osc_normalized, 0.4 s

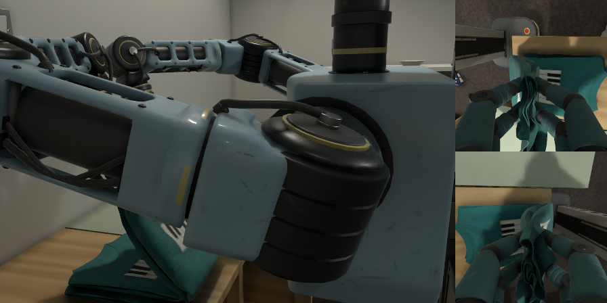R 408 -123 202, -30 -2 -95, -95 -7 30, 1, tips 19 -3 131, 19 14 131, -19 10 132, -19 -8 132. L 397 8 202, -30 -2 -95, 95 7 -30, 1, tips 19 6 131, 19 -12 132, -19 -13 132, -19 5 132. Base. Camera 24 493 413, 37 -90 -25, -93 -37 -3

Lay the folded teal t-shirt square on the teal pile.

[0.026, 0.002, 0.003, -0.004, 0.025, 0.000, 0.99, 0.000, 0.000, 0.000, 0.000, 0.000, 0.000, 0.000, 0.000, 0.000, 0.000, 0.000, 0.000, 0.029, 0.003, 0.003, -0.003, 0.015, 0.000, 1.00, 0.000, 0.000, 0.000, 0.000, 0.000, 0.000, 0.000, 0.000, 0.000, 0.000, 0.000, 0.000, 0.000, 0.000, 0.000]
